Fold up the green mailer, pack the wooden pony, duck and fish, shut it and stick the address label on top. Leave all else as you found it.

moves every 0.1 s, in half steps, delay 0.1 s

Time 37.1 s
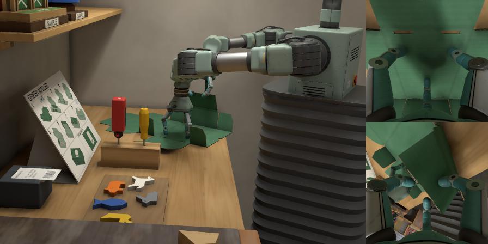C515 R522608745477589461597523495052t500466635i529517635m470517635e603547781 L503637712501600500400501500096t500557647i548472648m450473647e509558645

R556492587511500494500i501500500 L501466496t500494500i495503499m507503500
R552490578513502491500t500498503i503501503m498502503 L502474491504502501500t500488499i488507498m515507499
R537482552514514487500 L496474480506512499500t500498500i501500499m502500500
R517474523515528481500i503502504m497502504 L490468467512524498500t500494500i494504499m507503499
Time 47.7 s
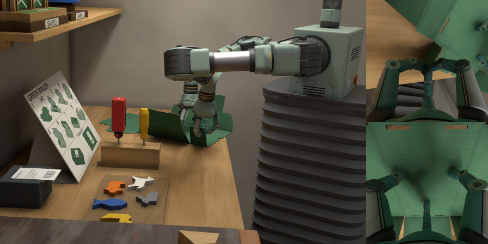C515 R512637728500600499550499413097t500444647i549529646m451528647e573556756 L522630681496598521449480584002t500510630i509495630m493499628e498552607

L477478519491494496500m517507484
Rt500501500 L468478525487496496500t500489491
L461478532481498498500
Ri494497502m502500500 L454482537479500498500
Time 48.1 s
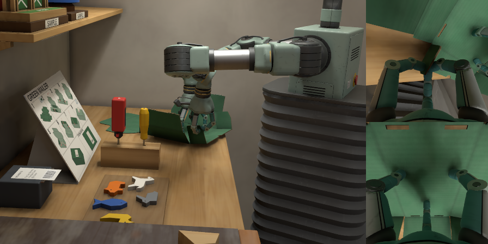C515 R512637728500600499550499413097t500444647i549528647m451527647e573556756 L519627683498599516446485583001t500509629i509494631m494498629e498550610

L451484542477502496500t500489491i480513480
Rm502502500 L447492541480502494500
Rm502502500 L444500539486502492500
Rt500502500 L446510535490500490500
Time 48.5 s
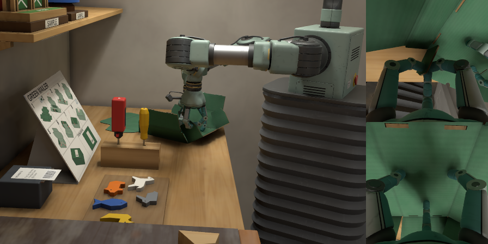C515 R512637728501600499550499413095t500443646i548527647m451526647e573556756 L512625688501600504447498585002t500508629i509493630m494498629e500545620

Rm502502500 L449518532492498489500
Rt500503500i496499501 L457524529492498489500
Rm501502500 L462528526492498491500
Ri496500501 L469530520493500495500
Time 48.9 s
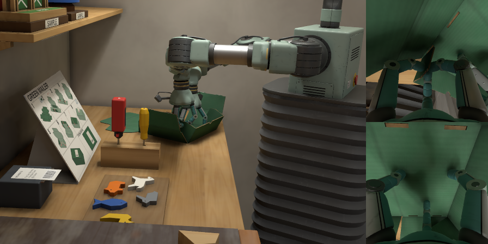C515 R512637728501600499550499413095t500443646i548527647m452527646e573556756 L503627694509600497447507585002t500508629i509493630m494498629e502548630

Rt500503501m501502501 L476528515495500497500
L485520509
Rm501502501 Li480513481
L509494496503498504500t500493495i485510487m511505490
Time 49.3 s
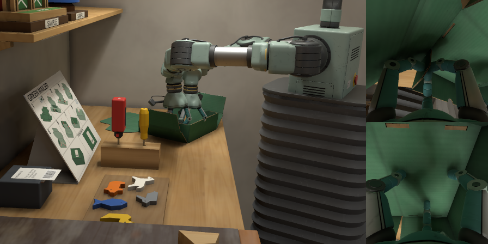C515 R512637729500600499550499413095t500444647i548528646m452528647e573556756 L499631696511599494448511585001t500508629i509493630m494498629e503550634

Ri497500502 L522480490505498507500t500501500i496504496m501499498
Rt500502500 L533468481508496509500t500509504i505498502m491493504
L538460476510494508500t500508504i505498502m492493504
L535452473512492508500t500512503i511495503m488492504
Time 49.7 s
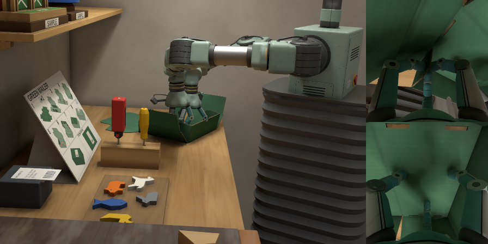C515 R512637729500600499550499413095t500445647i548528646m452528647e573556756 L502628695508600497447507584005t500511630i510493630m492497629e502548630

L532442475513492506500t500505501i505498501m495497501
Rt500501500 L525436481511494504500t500508500i507496500m492496500
Rm500501500 L515432491t500502500i502499500m497498500
L483434520505500505500t500504500i504498500m495497500
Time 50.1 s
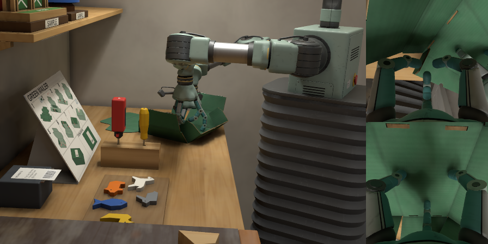C515 R512637729500600499550499413095t500445647i548528647m452528647e573556756 L507619691504600504443499582026t500522633i518490633m482490632e500542621

Ri498499502 L447442551506502511500
L412458574509504517500t500503500i503498500m497498500
L391474580512504522500t500503500i503498500m498499500
L381492580517504523500
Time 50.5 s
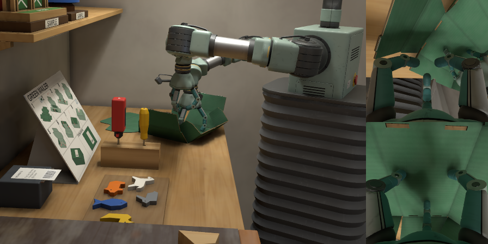C515 R512637729500600499550499413095t500444647i548528647m452528647e573556756 L500610697499600508444493582035t500526633i522487633m478487632e500537624

Ri498500501 L380510574519506523500t500502500i502499500m498499500
L387532559518506519500
Rm499502500 L397550538518506517500
Rt500501500 L423554515513504514500
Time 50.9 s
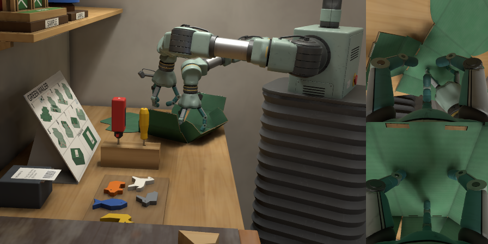C515 R512637729500600499550499413095t500444647i548528647m452528647e573556756 L480610710487598518448478582040t500528632i524486633m476486632e503540632

Ri499500502 L449548498510502508500
L472532493
hold
hold
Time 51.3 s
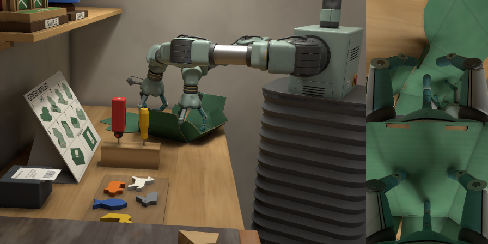C515 R512637729500600499550499413095t500444647i548528646m452528647e573556756 L469618712483596524451470582041t500528632i525486633m475486632e503547633

Rm499501500 L502500500500500502500
hold
hold
hold
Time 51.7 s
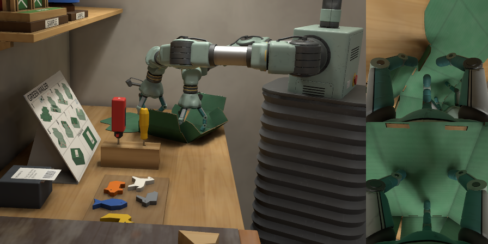C515 R512637729501600499550499413095t500444647i548528647m452528646e573556756 L468619712482595525451470582041t500528632i525486633m475486632e503548632

Ri500500501 L494514511498504500500t500498499i498501499m502501499
L490532520498506500500t500494498i494504497m506503497
Rt500501500 L488544523498506500500t500495500i496502500m504502500
L489544518i497502501m503502501
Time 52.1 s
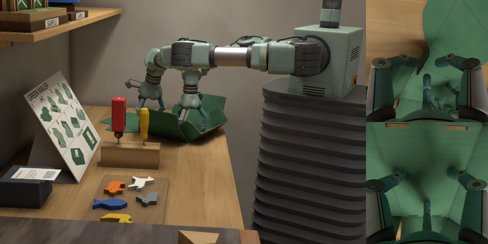C515 R512637729500600499550499413095t500444647i548528646m452528646e573556756 L467622714482595524453470583033t500525631i521488631m478487631e504550635

Ri500501502m498501500 L492536510t500498502i497501502m502501502
L495528507t500498501i496502501m503502501
L496518503t500497500i496502500m504502500
L498510500t500496500i495503500m504503500
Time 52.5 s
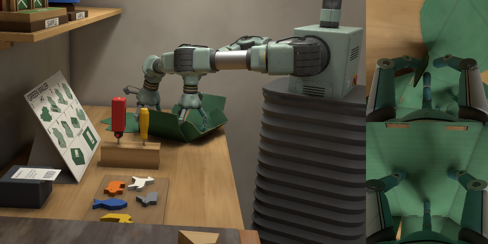C515 R512638729500600499550499413095t500444646i548528646m452528646e573556756 L465629716483595524453470583027t500522633i518490633m481489633e506555640

Lt500496500i496503500m504503500
Ri501501502m498501501 Lt500496500m504502500
Lt500500499i498501499m502501499
Lt500495497i492504495m507504496
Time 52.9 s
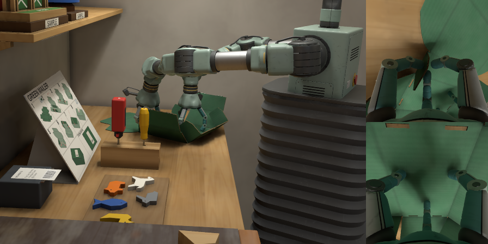C515 R512637729501600499550499413095t500444646i548528646m452528646e573556756 L465629716482595524453470583016t500517633i513493633m486492633e506556640

Lt500498500i499500500m501501500
Lt500498499i496502498m503502498
Rm498502500 Lt500500501i503498502m498499502
Lt500497501i499501501m502501501
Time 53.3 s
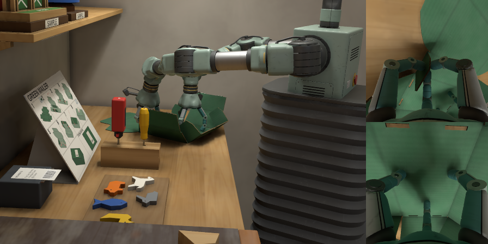C515 R512637729500600499550499413095t500444646i548528647m452528647e573556756 L465630716482595524453470583010t500514631i510494631m489494631e506556640

Ri502501501 Lt500499500i498501499m502500500
Lt500493496i489506493m510505493
Lt500491494i486508490m513507490
Rm497502500 Lt500490493i485509488m514508489
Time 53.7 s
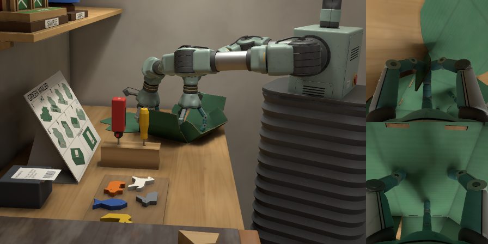C515 R512637729500600499550499413095t500444646i548528646m452528647e573556756 L465630716482595524453470583004t500511631i508495631m492496630e506556640

L506494497500502502500t500485489i479513480m519509483
Rt500500501 L511490494501502504500t500485488i478513478m519508482
Ri502502502 L520484488501502506500t500484487i476514477m520509481
Rm497501500 L531480482502504510500
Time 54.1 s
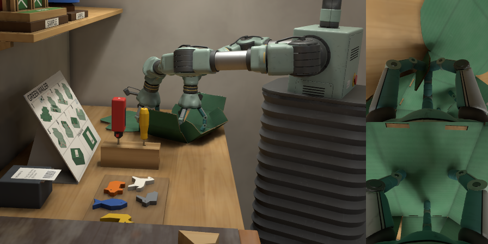C515 R512637729500600499550499413096t500444647i548528646m451529647e573556756 L466629715481595525455469584002t500510631i509495632m494499629e506555639

L541478478500504512500
Rt500499500m499500500 L548478476499502515500i476513476
Rm500499500 L556482475499500516500i476514475
Rt500501500i495498501m504497501 L562484474500498518500t500484487
